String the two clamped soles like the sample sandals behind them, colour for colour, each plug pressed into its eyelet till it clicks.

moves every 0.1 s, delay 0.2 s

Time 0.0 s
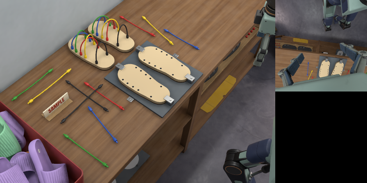C553 R615731469499600500472500404138e649627395

hold
B503500495
B510500483
B520500467
B530499451
B537499440
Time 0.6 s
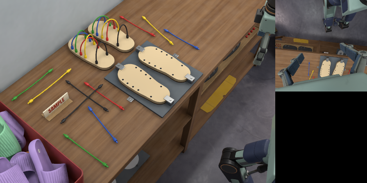C553 R615731471499600500469500405138e647627396

B541498433
B543498431
B541498433
B536499440
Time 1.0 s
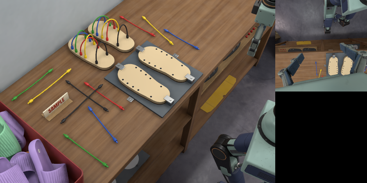C553 R615731481499600501452500412138e634627401

B529499450
B521500465
B510500483
hold
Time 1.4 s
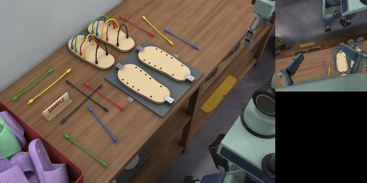C553 R617731491499600500438500422138e622627409

hold
hold
hold
hold
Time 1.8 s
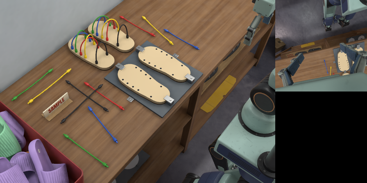C553 R618731491499600501437500423138e620627410

R498501502500500500460
R489507511500501500460
R479514521500503502460
R469522531500513507460
R466526535500525514460
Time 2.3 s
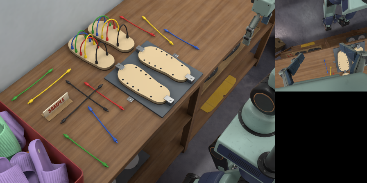C553 R616732493499600501436500423132e617627413

R470525533498534519460
R474522529496539523460
R478519525493541524460
R479518524490542524462
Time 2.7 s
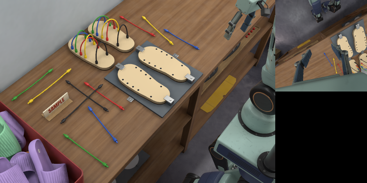C553 R602743507482598501416485448078e602630431

R479519524487542523500
R478519523485541523500
R477519523483540523500
R476519523481540522500
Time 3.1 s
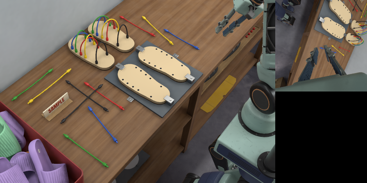C553 R593751517452587507413451508025e597637449

R475520524480540522500
R474520525479540521500
R474520525479539521500
R473521525479539522500e492520520
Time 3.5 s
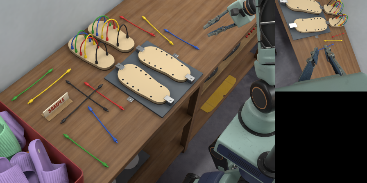C553 R582760528433572519454440565025e596646463

R471522525479539523500e490520519
R470522526480538523500
R468524529481536523500
R466527531484531522500
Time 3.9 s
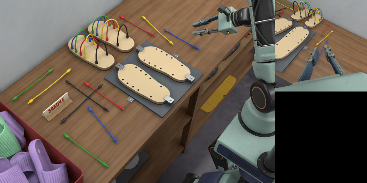C553 R570769538428558538516462591025e593655473

R468529528489522517500
R474528524494513511500
R482522517497507505500
R489516510
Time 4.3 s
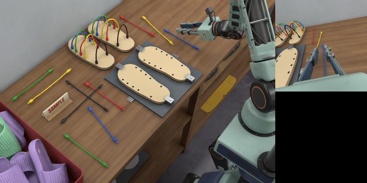C553 R557781551432548556561495579025e588666481

R494508504
R498503501
hold
hold
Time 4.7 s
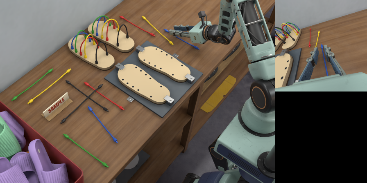C553 R551789556434547558566500575025e586674485

R493504508501500501500
R487509515502499502500
R485511515
R489508511
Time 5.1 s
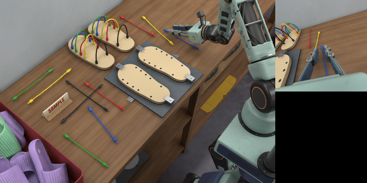C553 R549790558433545559566500575025e585675486

R493504505
R498502502
R500500500
hold
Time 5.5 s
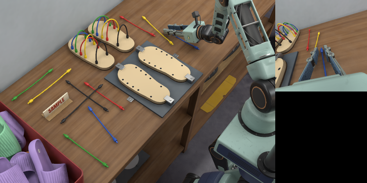C553 R545793562432544559565500576025e584680488

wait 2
R500501500
R500502500
R500503500
R500503500
R500504500
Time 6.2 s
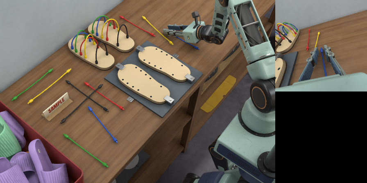C553 R545793562432544559566500576025e584681488

R500504501e496504500
R500500500e500500500
hold
hold
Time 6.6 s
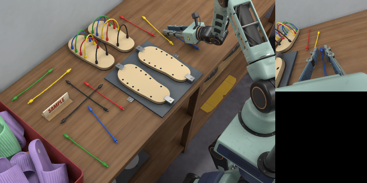C553 R545794562432544559565500576025e583682489

hold
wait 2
R501500500
R501500501500501499500
hold
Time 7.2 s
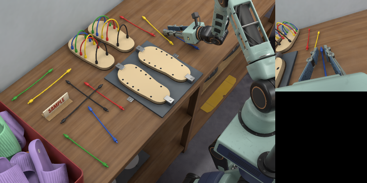C553 R545794562432544559566500576025e584681489

hold
hold
R500500500500500500475
hold
hold
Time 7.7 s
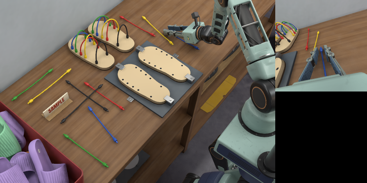C553 R545794562433545559566500575025e583681488

hold
hold
hold
hold
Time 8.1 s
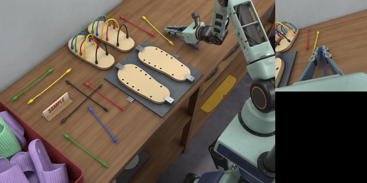C553 R545794562433545559566500575011e583681488

hold
R502487495499499500500
R504475489497498500500
R504469480491493499500
R503471475486487497500
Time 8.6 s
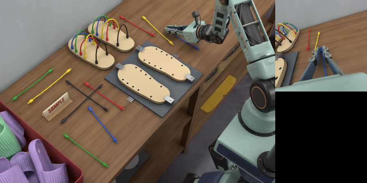C553 R546790561433545558566500575011e584679488

R502475475486482489500
R501481477488478481500
R498486481492476474500
R497489484495476470500e467487474
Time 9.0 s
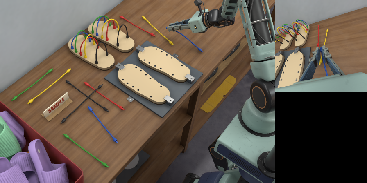C553 R547778551429561535549508587011e589664480

R495490486496477467500e455496473
R492491487497479465500
R491492488498480465500
R489494487498479465500
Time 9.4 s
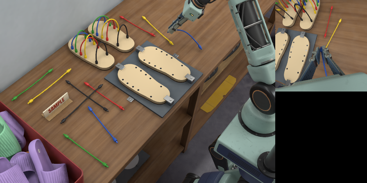C553 R545774543455589508519501598011e577658469

R486496485499477468500
R483497483500473472500
R481499480501468481500
R480502478501463490500
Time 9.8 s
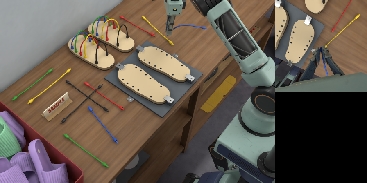C553 R540771537500600499486501599011e557664460

R479503477501461496500
R478502475500462499500
R476500469500464499500
R476499463502468498500
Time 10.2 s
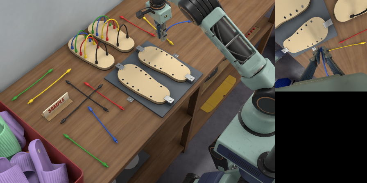C553 R531772527513599506436503577011e550665450

R477499459510480494500
R480501461518492491500
R485508469520498491500
R491516481517499493500
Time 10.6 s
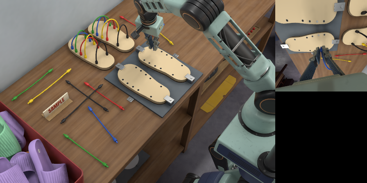C553 R521772511514597521412503548011e549657436

R496518491510500496500
R498515497504500499500
R500508500501500500500
R500503500
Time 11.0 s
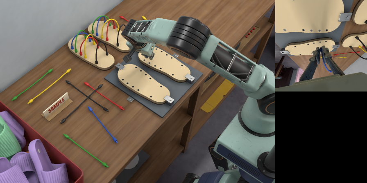C553 R518778503522589541412501547011e539663415

hold
hold
hold
hold
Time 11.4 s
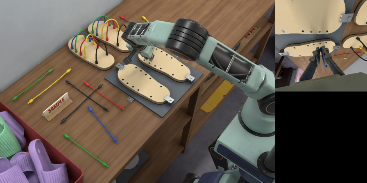C553 R518780503522589541412500547011e538664414

hold
hold
hold
hold
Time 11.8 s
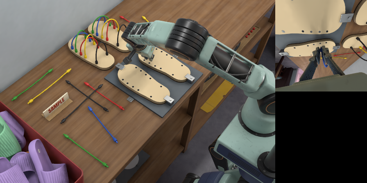C553 R518780503522589541412500547011e538664414

hold
hold
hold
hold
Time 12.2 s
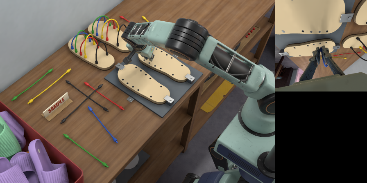C553 R518780503522589541412500547011e538664414

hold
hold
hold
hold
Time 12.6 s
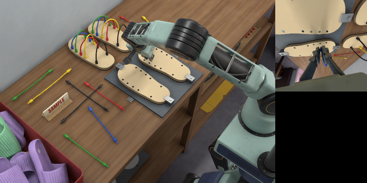C553 R518780503522589541412500547011e538664414

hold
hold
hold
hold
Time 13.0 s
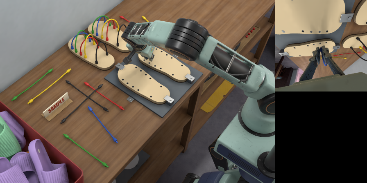C553 R518780503522589541412500547011e538664414

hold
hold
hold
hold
